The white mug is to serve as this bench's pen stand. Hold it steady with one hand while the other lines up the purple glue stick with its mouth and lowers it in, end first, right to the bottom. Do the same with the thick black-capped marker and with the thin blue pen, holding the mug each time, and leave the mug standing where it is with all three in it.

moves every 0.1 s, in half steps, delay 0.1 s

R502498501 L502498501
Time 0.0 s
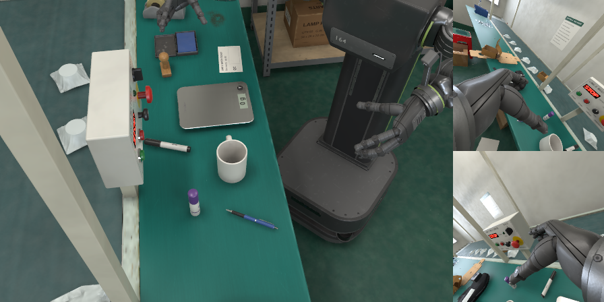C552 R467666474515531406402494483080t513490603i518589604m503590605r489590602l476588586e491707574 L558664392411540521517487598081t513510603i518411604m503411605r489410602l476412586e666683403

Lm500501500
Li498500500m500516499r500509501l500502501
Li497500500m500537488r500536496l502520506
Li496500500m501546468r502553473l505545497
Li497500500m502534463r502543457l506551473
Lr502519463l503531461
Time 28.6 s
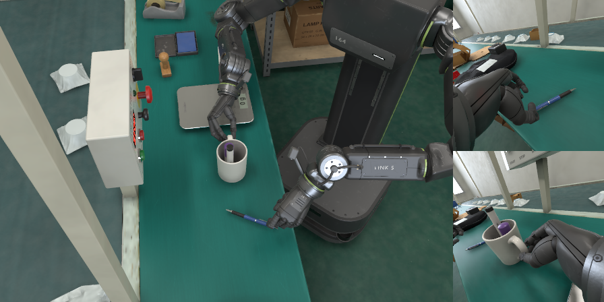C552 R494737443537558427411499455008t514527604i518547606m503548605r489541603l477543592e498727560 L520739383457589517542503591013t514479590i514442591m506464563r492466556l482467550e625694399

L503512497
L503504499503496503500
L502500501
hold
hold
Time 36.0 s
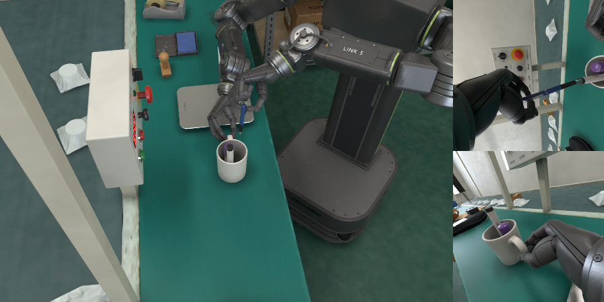C552 R494737443537558427411500455008t513527604i518547606m503548605r489541603l477543592e498727560 L501684420472561426596510473003t515473590i516453591m505463556r491465550l482466545e602650410

L496520520478518491500e486492512
L499512513485512494500e492494508
L501506507
hold
hold
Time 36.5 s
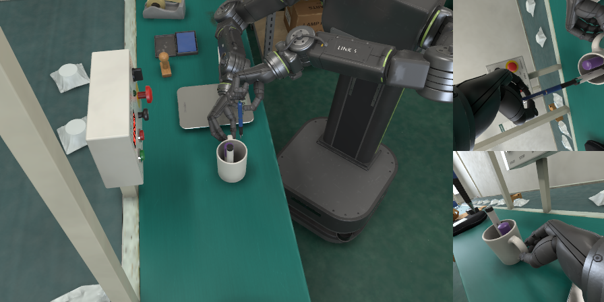C552 R494737443537558427411500455008t513527604i518547606m503548605r489541603l477543592e498727560 L499687423468553421592500462003t515473590i516453591m505463556r491465550l482466545e599649412

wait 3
L504498500
hold
Rt503517494i499488495m501495498
hold
hold
L507502499498500506500
L512508498497500507500
L514528497496500509500
L512546497498500510500
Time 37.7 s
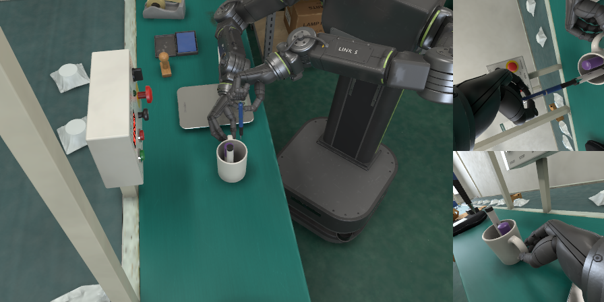C552 R494737443537558427411500455008t514527604i518547606m504548605r489541603l477543592e498727560 L500688423467552421592501462003t515473590i516453591m505463556r491465550l482466545e600650411

L508570497
L504584500e485554489
L502596501e482560492
L499600502e480560496
L499596502
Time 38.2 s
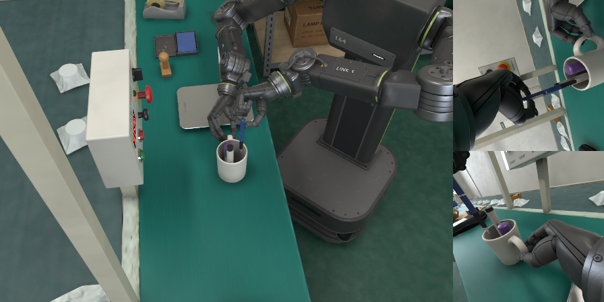C552 R494737443537558427411500455008t514527604i518547606m504548605r489541603l477543592e498727560 L501702422464549421592505462003t515473590i516453591m505463556r491465550l482466545e598659408

L499586502
L502568501
L502550501
L502530501
L502518501
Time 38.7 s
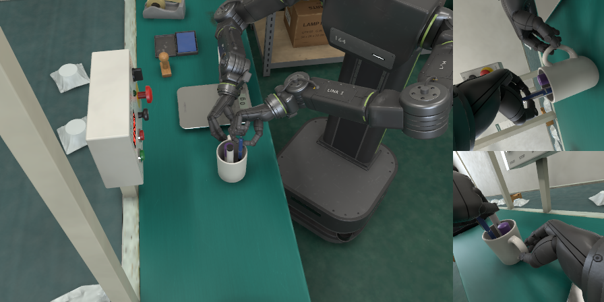C552 R494737443537558427411500455008t514527604i518547606m504548605r489541603l477543592e498727560 L501719422465549421592505462003t515473590i516453591m505463556r491465550l482466545e595671408

hold
hold
L504500502
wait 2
Lt500499500i500501500
Lt501500500i500501500
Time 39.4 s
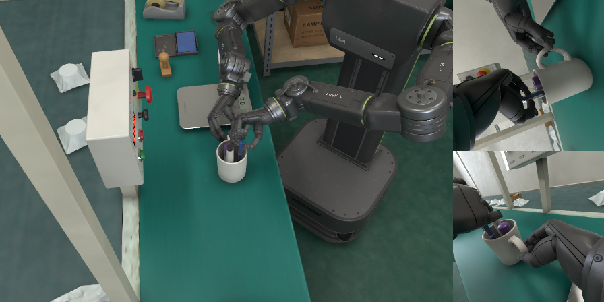C552 R494737443537558427411500455008t514527604i518547606m504548605r489541603l477543592e498727560 L501722423464549421592505462003t515473590i516453591m505463556r491465550l482466545e595673408

Lt500501500i500499500
Lt500502500i500498500
Lt500503500i500498500
Lt500503500i500497500
Lt499504500i499493500m500500502r500500502l500500501
Lt500501500m500501504r500501503l500501503
Lm500500505
